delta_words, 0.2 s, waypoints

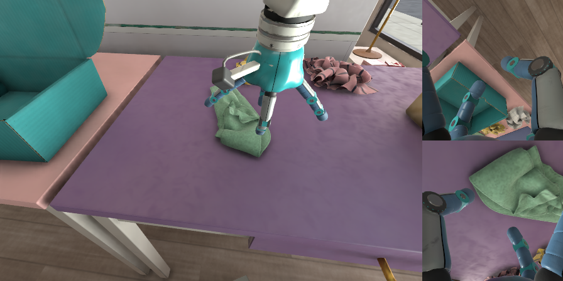R 90 197 264, 3 99 14, 21 -14 97, 56, tips 0 -35 123, 96 0 108, 0 35 124, -96 0 108. L -312 -16 18, -1 100 1, -2 1 -100, 30, tips 0 22 123, 95 0 110, 0 -21 123, -93 0 111. Base. Head -18 45. Camera 1086, 0 71 71, 100 0 0

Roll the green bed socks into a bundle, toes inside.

R left 21 down 37 away 1 tipnear 1 ccw 1 tipleft 1 open 1t500499500i500500500m500500500r500500500 L away 1 tipaway 0 open 1i502500498m500500500r497500497 B500500501 E500499
